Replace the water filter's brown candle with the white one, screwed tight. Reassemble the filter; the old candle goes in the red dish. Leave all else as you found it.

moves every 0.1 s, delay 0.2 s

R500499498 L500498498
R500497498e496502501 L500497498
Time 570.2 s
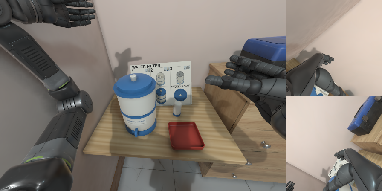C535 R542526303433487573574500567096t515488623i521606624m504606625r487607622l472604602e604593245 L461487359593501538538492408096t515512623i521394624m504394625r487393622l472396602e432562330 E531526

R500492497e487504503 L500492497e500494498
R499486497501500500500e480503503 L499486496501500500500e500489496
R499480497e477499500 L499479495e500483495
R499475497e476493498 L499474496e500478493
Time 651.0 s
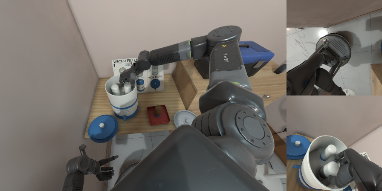C550 R477622371500600499410500544025t514520624i516576625m506545563r490543556l478542551e571545348 L460689276580550533534417544096t515512623i521394624m504394625r487393622l472396602e443634194 E461550

R501499499501549499500e475501508
R501499499500554499500 Le502499500
R501499499500557499500
R501499499501559499500
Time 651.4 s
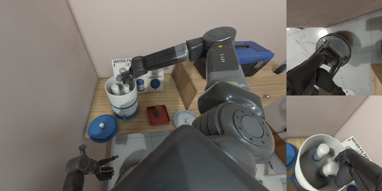C550 R477621371499600499447500585025t515520624i516576625m506545563r490543556l478542551e564545350 L460689276580550533534417544096t515512623i521394624m504394625r487393622l472396602e443634194 E461550

R501499499501560498500
R501498499501559498500
R501498499500559499500e449507501
R501498499500559499500 Le500499500
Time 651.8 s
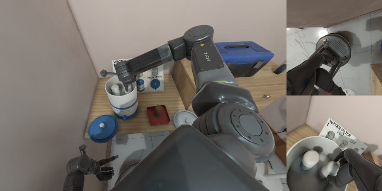C550 R478622371499600500528500596026t516519624i516576625m506545563r490543556l478542551e545548353 L460690276580550533533417544096t515512623i521394624m504394625r487393622l472396602e444634194 E461550

R501498499500547499500e465509499
R501498498500527499500t499517497i501484497
hold
hold
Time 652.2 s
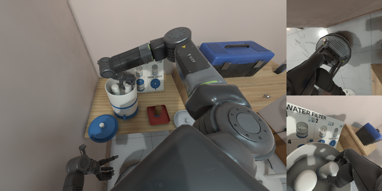C550 R478623371500600500576500565026t516519624i516575625m506545563r490543556l478542551e532551352 L460690276580550533533417544096t515512623i521394624m504394625r487393622l472396602e444634194 E461550

hold
R501499498500498500500t499513498i500488498
R501499499500496500500t500504499i500496499
R501499498500490500500t500499500i500501500
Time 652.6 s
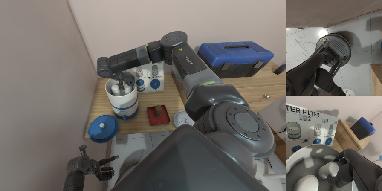C550 R478622371500600500579500561026t516518624i516575625m506545563r490543556l478542551e532551352 L460690276580550533534417544096t515512623i521394624m504394625r487393622l472396602e444634194 E461550

R501499498500481500500t500499500
R501499499500466500500t499499500i500502500
R500499500500452500500t499498500i500502500e533488501
R500499500500443500500t499497500i500503500
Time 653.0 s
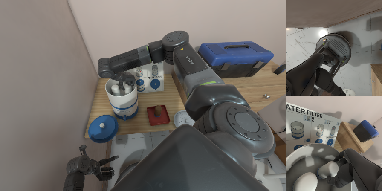C550 R478623371500600499564500577029t517516625i516577625m506545563r490543556l478542551e536550353 L460690276580550533534417544096t515512623i521394624m504394625r487393622l472396602e444634194 E461550

R500498499500441501500i500502500
R500498498500442501500m500499503r500499502l500499502e555495495
R500498498500442501500m500499507r500497504l500499503 Le500499500
R499498499500441501500i499500500m500499509r500498506l501497504e549496489
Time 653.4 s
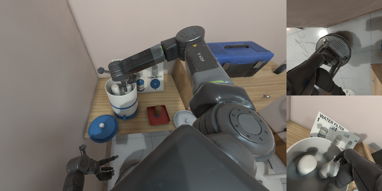C550 R478622372501600499505501600033t516514625i516579625m506545563r490543556l478542551e553547352 L459689276580550533534417544096t515512623i521394624m504394625r487393622l472396602e444634194 E461550

R499500499500442501500i499500500r500500504l501499505
R499497499500448501500r500501503
R499498499500456501500r500500502e519492493
R499499499500461501500l500500501
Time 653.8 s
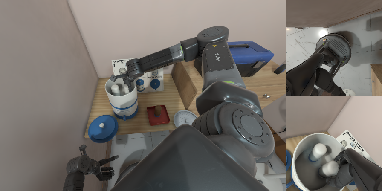C550 R478622371501600500430501572033t516513625i515580625m506543572r490541562l479539557e568546349 L459689276580550533534417544096t515512623i521394624m504394625r487393622l472396602e443634194 E461550

R499499500500464501500r500499501
R500498501500467501500
R500498501500469501500e504514500
R499498500500468500500i501499500e501525502
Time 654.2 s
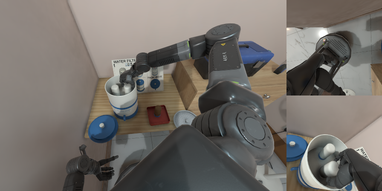C550 R478623371501600500407501536034t516513625i515581625m506543572r490540564l478539558e570544348 L459690276580550533534417544096t515512623i521394624m504394625r487393622l472396602e444634194 E461550

R500500499500463500500e498533503 Le500500499
R499499498500459500500t499500500m500500501r500500501l501500501e490532504
R500499498499453501500
R499499498499448500500i499500500
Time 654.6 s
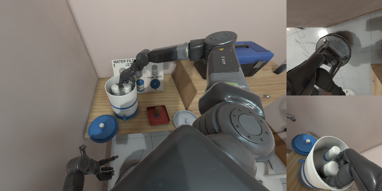C550 R478622372501600500400501494033t516514625i516580625m506543572r490540564l478539558e569554349 L459690276580550533534417544096t515512623i521394624m504394625r487393622l472396602e444634194 E461550

R499499499500444500500
R498499499500442500500
R499499499500441500500e442505507
R499499499500441500500m500500501r500500501l500500501
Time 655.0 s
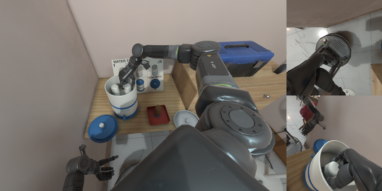C550 R478622371500600500425500434033t515514625i515580625m506543573r490540565l479539559e555560352 L459689276580550533534417544096t515512623i521394624m504394625r487393622l472396602e443634194 E461550

R500499499500453500500e451496501
R500499499500473499500
hold
R501498499501498499500
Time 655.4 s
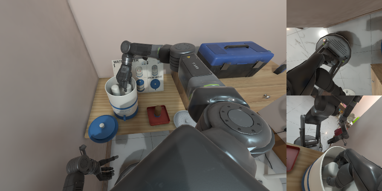C550 R478623371499600499483499402033t515514625i515580625m506543574r490540566l479539559e538560353 L460690276580550533533417544096t515512623i521394624m504394625r487393622l472396602e444634194 E461550

hold
R500499499t500503500i500497500
Rt500505500i500495500
R499499499500501500500i500495500
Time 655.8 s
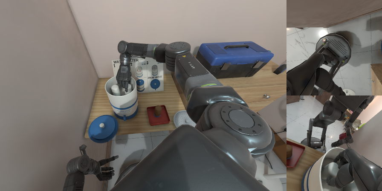C550 R478622371500600499487499401033t515514625i515580625m506543574r490540566l479539559e537560353 L459690276580550533534417544096t515512623i521394624m504394625r487393622l472396602e444634194 E461550

R500499499500502500500t500501500i500495500
Rt500502500i501497500
R500499499501502500500t500508499i501492499m500500499r500500499l500500499
R499499499501503500500t501515497i502486497m500500497r500500497l500500497
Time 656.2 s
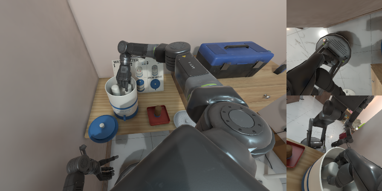C550 R478623371500600499485499401028t515516625i515576626m506543574r490540566l479539559e537560353 L460690276580550533534417544096t515512623i521394624m504394625r487393622l472396602e444634194 E461550

R499499499500508500500t502517497i502484497
R500499499500516500500t502517497i502483497m500500497r500500497l501500497
R500499499500532500500m500500497r500500497l501501498e533498500
R500499499501547500500m500500497l501501498
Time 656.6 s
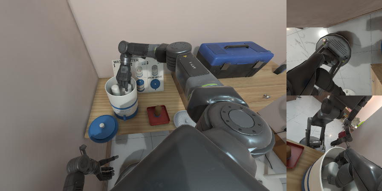C550 R478623371500600500476500403026t515518624i516575625m506543571r490540563l479539556e540560353 L460690276580550533534417544096t515512623i521394624m504394625r487393622l472396602e444634194 E461550

R501499499500556500500m500500497r500500497l500500498
R501499499500559500500e557492491
R501499500500558500500m500500497r500501497l500500498
R500499500501557500500e543481489
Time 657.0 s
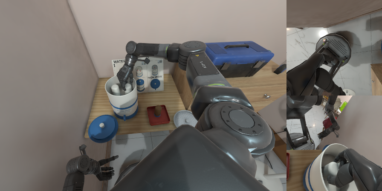C550 R477622371501600500428500430025t515519624i516575626m506543567r490540560l479540554e558559352 L459689276580550533534417544096t515512623i521394624m504394625r487393622l472396602e444634194 E461550

R500499499501550501500e530476491 Le500501500
R501499499501542500500m500501498r499501498l500501499e518471493
R501499500501537500500
R501499500500535499500
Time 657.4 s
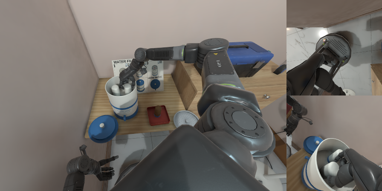C550 R477623371500600500400500492025t515519624i516575626m506543565r491541558l479540552e570551349 L459690276580550533534417544096t515512623i521394624m504394625r487393622l472396602e444634194 E461550

R502499499500534500500t503515497m500501499r500502499l500501499
R502500499500533499500
R502500499501534499500
R501500499501539499500
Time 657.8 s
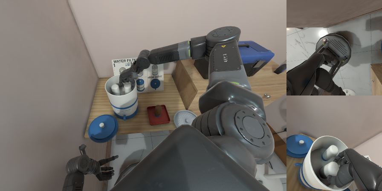C550 R478622371500600499406500535026t515520624i516576626m506545563r490543556l478542551e572545348 L460689276580550533534417544096t515512623i521394624m504394625r487393622l472396602e444634194 E461550

R501499499501544499500e484501506
R501499499501549499500
R501499500501554499500
R501499499500557499500t500513497e455501511
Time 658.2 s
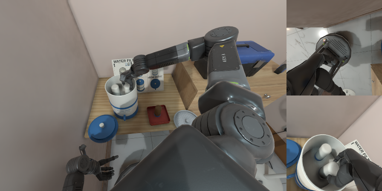C550 R477622371499600499442500581026t517520624i516576626m506545563r490543556l478542551e566546349 L459689276580550533534417544096t515512623i521394624m504394625r487393622l472396602e444634194 E461550

R501499499500559498500
R501499499500558498500
R502499499500558498500e449507504
R502499498500558499500
